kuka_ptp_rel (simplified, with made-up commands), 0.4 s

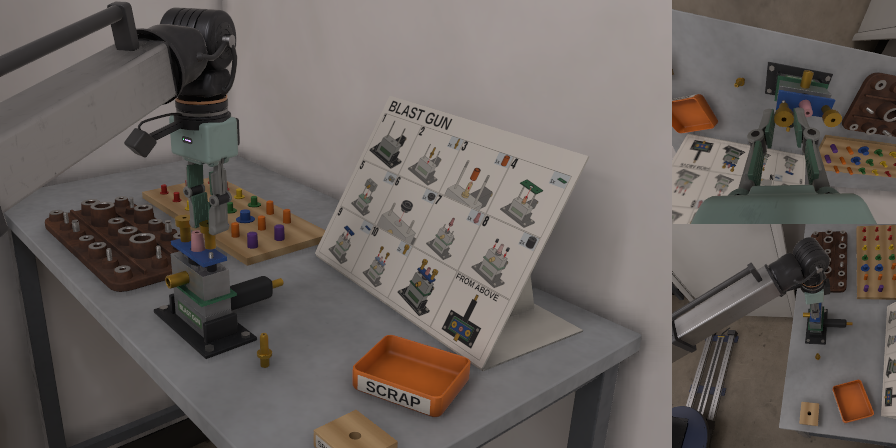R joints -30 100 248 248 0 -100 -162, 866 469 177, 0 0 -100, -20 98 1, 24. Torso joints 604. Camera 447 -315 522, 58 72 -37, 78 -63 1

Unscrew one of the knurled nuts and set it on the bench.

PTP_REL {A1 1.66, A2 0.24, A3 -8.3, A4 -8.3, A5 -0.06, A6 -0.30, A7 42.73}
GRIP(0.0)
